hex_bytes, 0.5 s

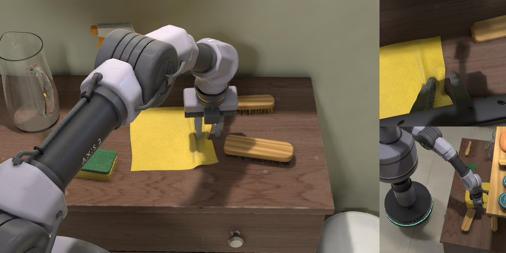R 36 1012 1021, -2 97 26, 100 0 7, 31. Camera 1028, 0 70 71, 100 1 0

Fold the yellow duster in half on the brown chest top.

81B8B8808800800800B70
